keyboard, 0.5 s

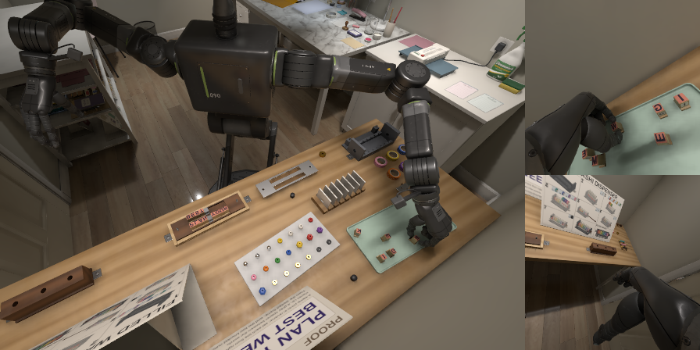R -546 452 495, 0 100 0, -15 0 -99, 96, tips 15 -12 123, 21 106 124, 4 106 125, -13 107 122, -28 104 102. L 455 664 259, 3 100 -3, -58 4 82, 10, tips 16 -29 124, 15 -64 126, 6 -43 74, -10 -40 66, -22 -39 59. Base. Camera 694, 0 81 59, 100 0 0

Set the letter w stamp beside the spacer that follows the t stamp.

L> x10 thumb 0 -7 -2 index 2 9 -2 middle 0 0 -2 ring 0 0 -1 little 0 0 -1
